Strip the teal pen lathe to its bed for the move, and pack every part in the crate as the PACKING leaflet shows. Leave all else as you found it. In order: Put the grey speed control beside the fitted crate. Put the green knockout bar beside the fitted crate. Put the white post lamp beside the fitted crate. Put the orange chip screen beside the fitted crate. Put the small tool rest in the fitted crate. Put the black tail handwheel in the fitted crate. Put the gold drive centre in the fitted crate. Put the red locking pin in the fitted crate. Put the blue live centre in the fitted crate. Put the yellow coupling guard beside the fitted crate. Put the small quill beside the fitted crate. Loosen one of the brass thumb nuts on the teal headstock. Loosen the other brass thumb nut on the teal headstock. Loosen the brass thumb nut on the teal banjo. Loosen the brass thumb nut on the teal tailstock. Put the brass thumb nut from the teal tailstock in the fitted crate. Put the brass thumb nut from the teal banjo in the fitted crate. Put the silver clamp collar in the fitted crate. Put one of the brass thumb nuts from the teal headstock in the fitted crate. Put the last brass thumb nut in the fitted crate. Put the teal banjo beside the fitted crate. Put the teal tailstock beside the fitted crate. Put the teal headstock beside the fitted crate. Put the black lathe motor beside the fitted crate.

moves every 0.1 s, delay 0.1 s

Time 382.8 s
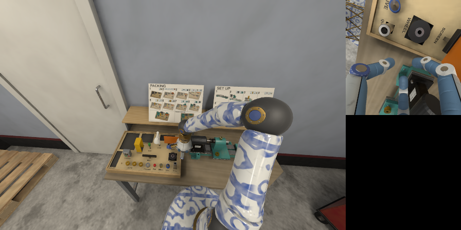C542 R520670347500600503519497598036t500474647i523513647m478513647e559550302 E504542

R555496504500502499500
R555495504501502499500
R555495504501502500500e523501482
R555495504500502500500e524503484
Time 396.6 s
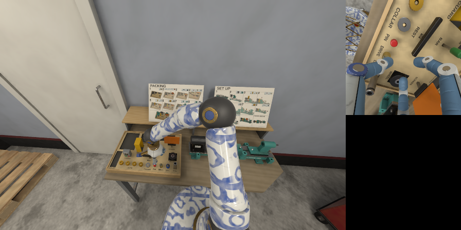C542 R482673343500599513505487599042t500471647i525515646m475514647e535554310 E504542

R556496502
R556495502501500499500
R556496502502500499500
R557496502502500499500e524489477
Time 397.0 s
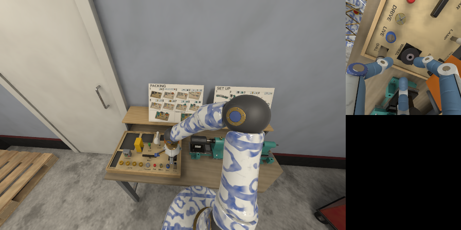C542 R506671344500599516505484599042t500471647i525515646m475514647e546547300 E504542

R556496501502500499500e524491478
R557496501
R556496502502501499500
R556495502
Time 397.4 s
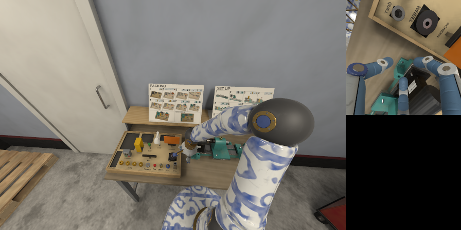C542 R527670344500598518505482598042t500471647i525515646m475514647e554544293 E504542

R556495501502500499500
R557495502502500499500
R557496502502500499500e525502483
R557496502502501499500e527504483
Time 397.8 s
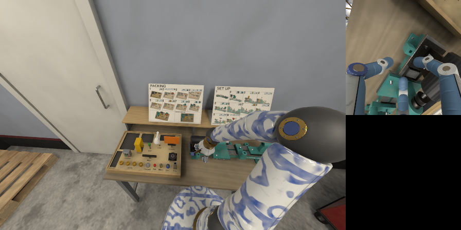C542 R551668345500598521505479598042t500471647i525515646m475514647e563543284 E504542

R557495501502501499500e526505482
R556495501502500499500e526506483
R557495501e528509483
R557496501502500499500e528511483
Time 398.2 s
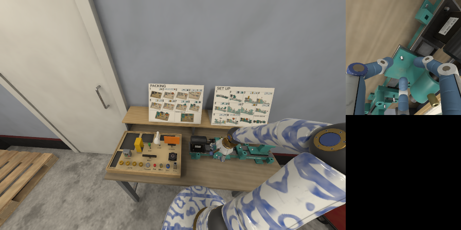C542 R575666346501597524505476597042t500471647i525515646m475514647e576545277 E504542

R557496501502501499500e528512483
R556495501502501498500e527514484
R556495501502501499500
R555497501502500499500
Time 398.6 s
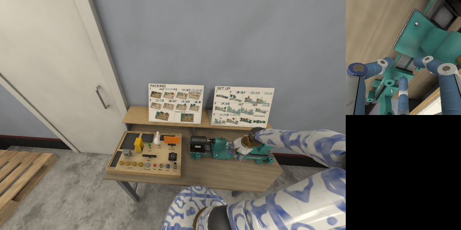C542 R599665347501596526506473596042t500471647i525515646m475514647e588551269 E504542

R549504501502500499500
R540511501
R524515501
R510516500
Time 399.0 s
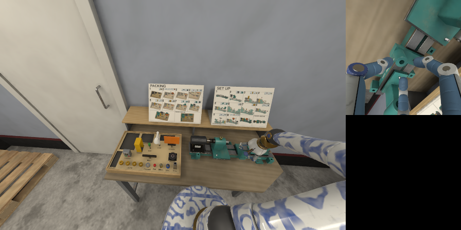C542 R618667347501596529506471596042t500471647i525515646m475514647e599559265 E504542

R501510500
hold
hold
hold
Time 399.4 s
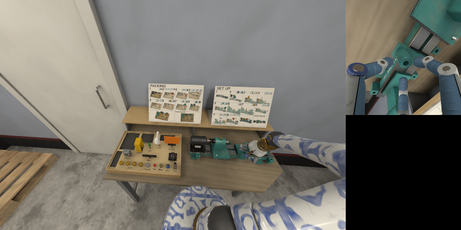C542 R619671347502596529505471596042t500471647i525515646m475514647e601562267 E504542

hold
R499507502501501500500
R499514504501501501500
R499518506
R500517505500501501500
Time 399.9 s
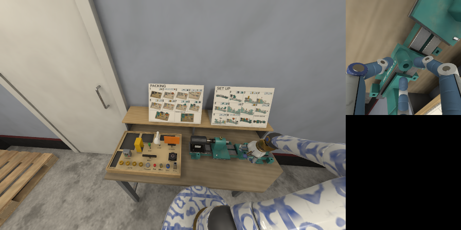C542 R619674348502596529506470595042t500471647i525515646m475514647e602563268 E504542

R499514505
R500511503
R500506502
R500502501
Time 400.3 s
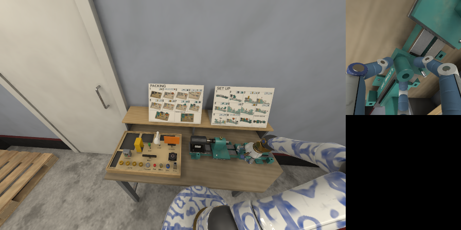C542 R619680350501596529507471595042t500471647i525515646m475514647e605566272 E504542

hold
Rt500503500i498499500m503498500
Rt500505500i496497500m505497500
Rt500505500
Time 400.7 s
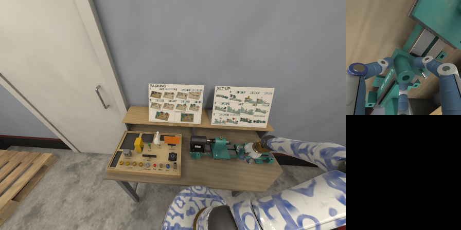C542 R619680350501596529508471595037t500474647i524514647m478513647e605566273 E504542

Rt500505500i496497500m505497500
Rt500505500i496498500m505497500
Rt500500499i496498500m505497500
Rt500499499i496498500m501500499
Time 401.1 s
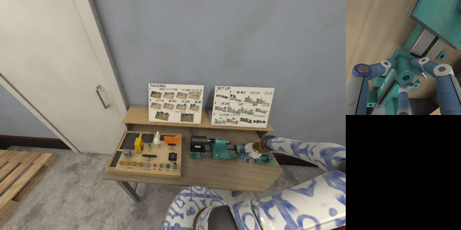C542 R619680350501596529508471595029t500477647i520511647m481511647e605566273 E504542

Rt500503499i499500500m503498499
Rt500516495i485492492m517490491
Rt500525489i474485483m528484482
Rt500525487i473484481m530483479
Rt500523488m529482480
hold
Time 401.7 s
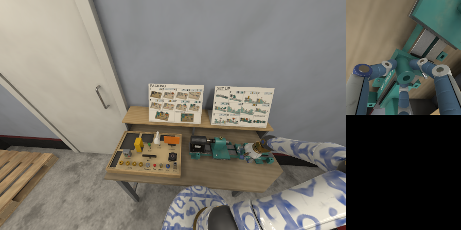C542 R619681350501596529507471595024t500479646i517510646m484511647e605566273 E504542

Rt500526486i470482478m531479476
Rt500523488i474484482m528481480
Rt500527485i469481476m532479474
R500499500501500500500t500530482i466480472m535477469
R500498500t500531481i465479470m537476468
R500497500t500529483i467481473m534477471
R500496501i466480473m535477470
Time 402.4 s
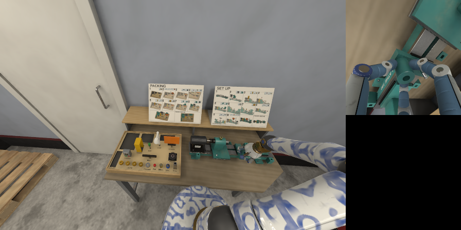C542 R619680350501596529507471595023t500479646i517510646m484511647e605566273 E504542

R500492501t500531482i465480471m536476468e500498494
R500486500e498496491
R500480500e496493489
R500477500
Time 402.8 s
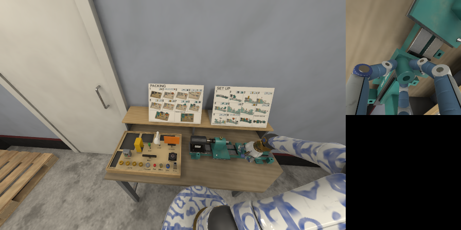C542 R619676350501596529507471595023t500480646i517510646m484510647e604565271 E504542

R501478500
R501483500
R501490500
hold
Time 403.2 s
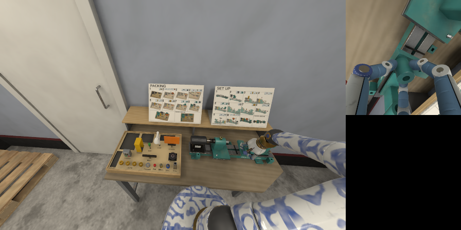C542 R619669350501596529507471595023t500480646i516510646m483509646e602562268 E504542

R500498499
R500498499t500530482i467477471m539481468
R500497498
R499491491i468476471
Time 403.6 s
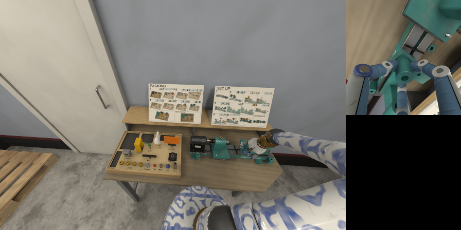C542 R619668350501596529508471595023t500480646i515512645m482507646e602562267 E504542

R499482482
R498471472500499500500
R497464465
R495460461500499500500
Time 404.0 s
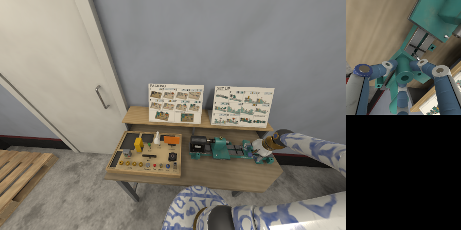C542 R618658339501596529507471595022t500480646i515511645m483508646e595555255 E504542

R490459463500499499500i468476471m539482468e466480461
R477462472
R463469484499498500500
R453482501
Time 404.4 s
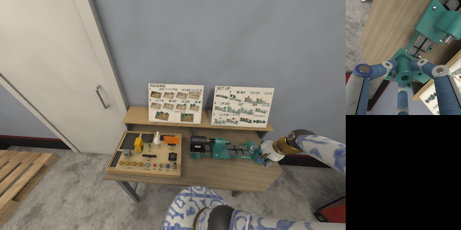C542 R611643328502596529506471595022t500480646i516511645m483508646e582548245 E504542

R449494515499498500500
R448501523499498500500i468475471m539482468
R448503526500498500500
R449504527500498501500
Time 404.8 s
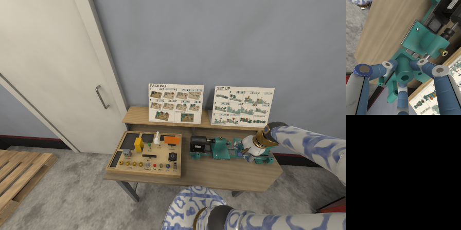C542 R590641334502596527503473596022t500480646i516510645m483508646e569541248 E504542

R449504527500498501500
R448504527500498500500
R448504526501498500500
R449504525501498500500e484499526
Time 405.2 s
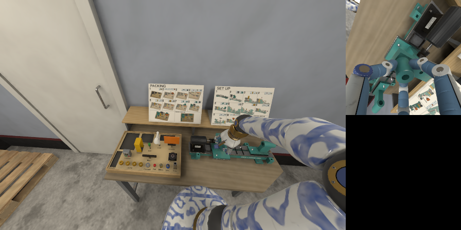C542 R569644345503597526500474597022t500480646i518509646m485509646e560538260 E504542

R450504524500498501500i464478470m536481469e496502524
R448505516500498501500e496502520
R445505506500498500500i462482470m534479471
R444504493
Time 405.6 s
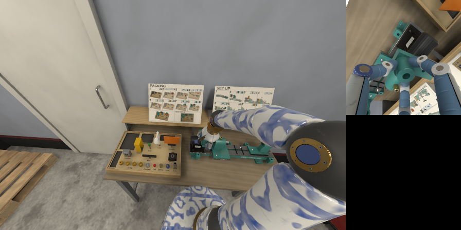C542 R544646352502597525498475597023t500480646i521506646m487511645e553538271 E504542

R446504483500498500500t500529482i461483469m532478471
R448505478
R449505476500498500500
R449505476i460483469m533477471
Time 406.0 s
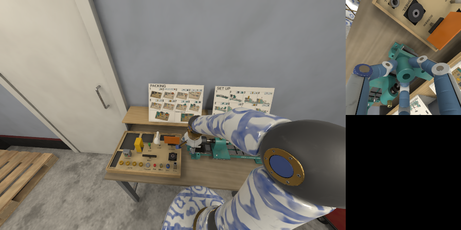C542 R525648345503597525496475597022t500480646i520507646m487511645e544536269 E504542

R449504475499498501500
R449505475
R449505476499499500500t500529483i460483468
R448505476499498500500
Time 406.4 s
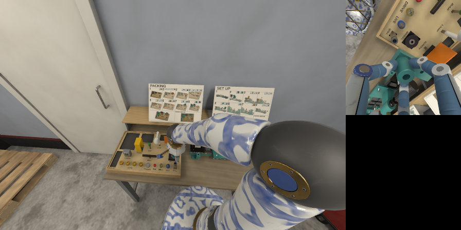C542 R504650334502597524494476597022t500481645i519508646m485510646e540536269 E504542

R447505475
R447504475
R448504477499498501500m536479469
R446504481e477516539
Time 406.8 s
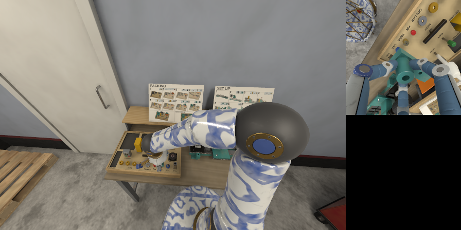C542 R482652324503597523492477597022t500481645i517510646m483509647e539539282 E504542

R445505486499498500500
R444505492
R443504496500498500500
R443504498500498501500t500528483i464480470m538481468
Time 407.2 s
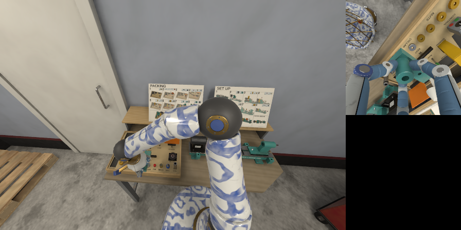C542 R456655319503598522489479597022t500481645i516510645m483508647e522550301 E504542

R444504499499498501500e460528520
R445504499e460530516
R444504500500498501500e458531509
R444504500500497501500e457532503
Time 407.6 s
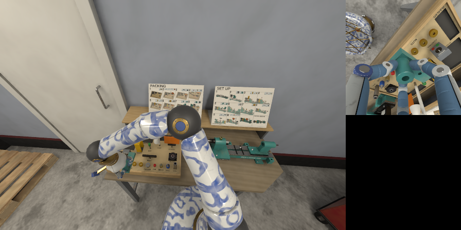C542 R435658319504598521487480597022t500481645i516510645m483509647e509560307 E504542

R445505501e457534500
R447510507500498501500
R451517515500498501500
R461526524500498501500
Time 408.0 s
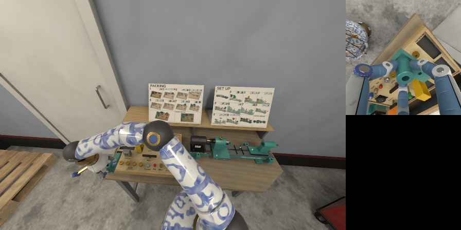C542 R409663322504598519484481597022t500481645i516510645m483509647e486580307 E504542

R473532532t500528484m539481468
R486533535
R496530533
R500522527
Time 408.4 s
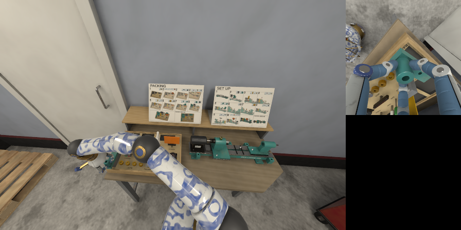C542 R402676333504598519483482597022t500481645i517510645m483509647e478594307 E504542

R501514519
R500506510
R501501504
hold
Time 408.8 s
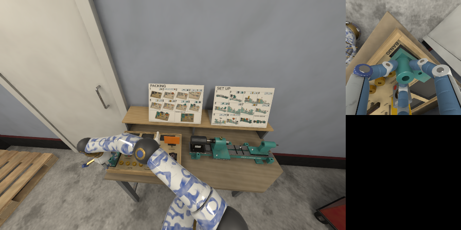C542 R402682340503598519483481597022t500481645i517510645m483509647e477600310 E504542

Ri464479469m539482467
R500499499
R500502499502502500500
R499505498504504500500
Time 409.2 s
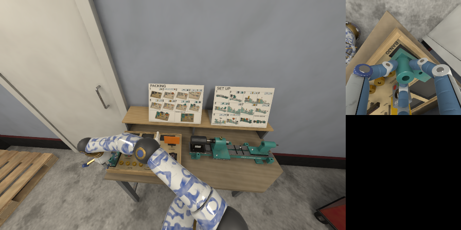C542 R402682340502598520483481597022t500481645i517510645m484510647e477600310 E504542

R499504498
R500501499501501500500
hold
Ri463481470m539481467
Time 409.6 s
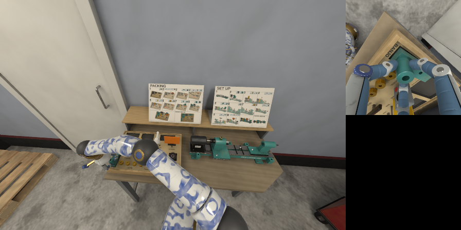C542 R402684339503597523487478597022t500481645i517509645m484510647e476601308 E504542

hold
hold
R501500499
R501502499
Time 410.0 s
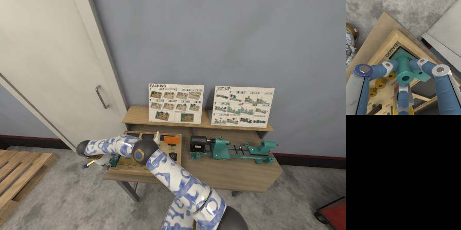C542 R402684339503597523487478597022t500481645i517510645m484510647e476601309 E504542

R501503500
R501503500
R501503500
R500504500
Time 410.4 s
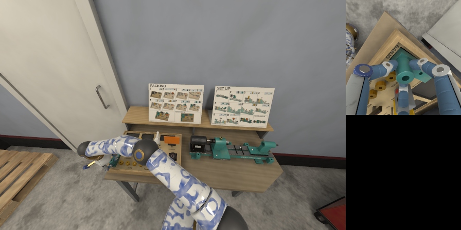C542 R402686339503597523487478597022t500481645i517510645m484510647e476601309 E504542

R500505500t500527485m539481466
R500503500
hold
hold
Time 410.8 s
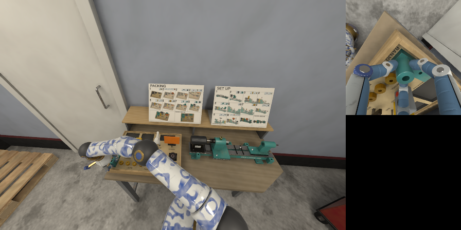C542 R402688339503597523487478597022t500481645i517510645m484510647e476602309 E504542

R501500500t500516493i477488486m525488485
Rt500501499i497499499m503499499
R500500500t500499500i501500500m499500500
Rt500499500i501500500m499501500
Rt500499500i501500500
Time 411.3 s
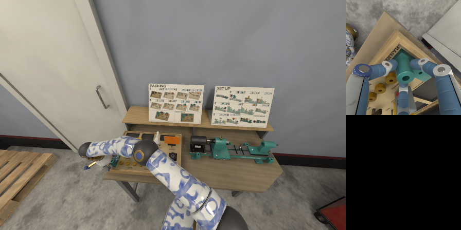C542 R402688339503597523487478597028t500478646i519511646m481511647e476602309 E504542

Rt500498500i501501500m499501500
Rt500492500i506503500m493504499
Rt500492500i506504500m492504499
Rt500495500i504502500m495503499
Rt500499501m498501500
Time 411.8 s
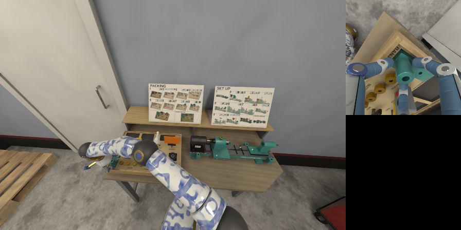C542 R402688339503597523487478597041t500471646i524514646m475514647e476602309 E504542

hold
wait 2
R500491498e501498502
R500481496
R500472496
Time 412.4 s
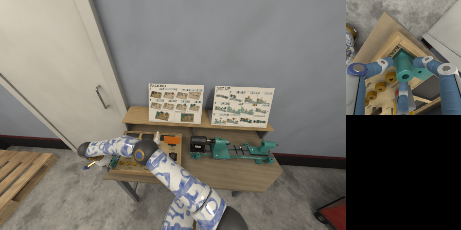C542 R402685339503597523487478597042t500471647i525514646m474515647e476602309 E504542

R500469496t500497500i503502501m498501500
R500475497t500492500i508505501m493504500
R500483499t500487500i512507500m489506500
R500491500t500484500i515508500m486508500
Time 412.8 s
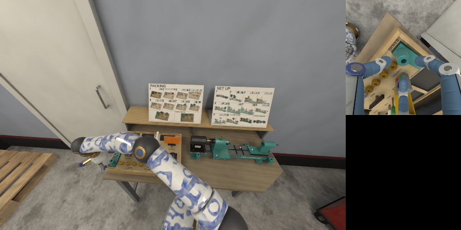C542 R402674338503597523487478597052t500466647i529517647m471517647e478596308 E504542

Rt500483500i515509500m485509500
hold
hold
hold
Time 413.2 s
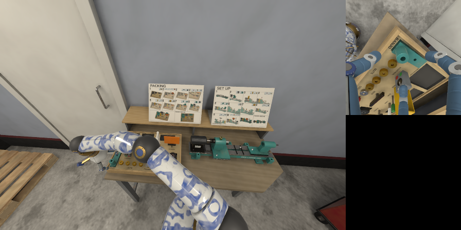C542 R402673338503597523487478597088t500447647i545526647m455526647e478595308 E504542

hold
B500495500
B502483500
B503468501
B504459501
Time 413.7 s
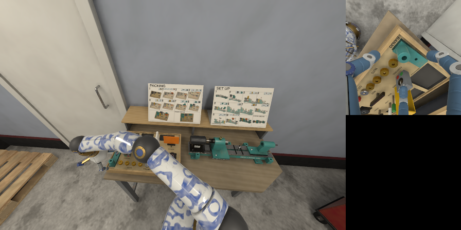C542 R402673338504597523486478597091t500446647i546527647m454527647e479595308 E504542

B504460501
B503472500
hold
hold
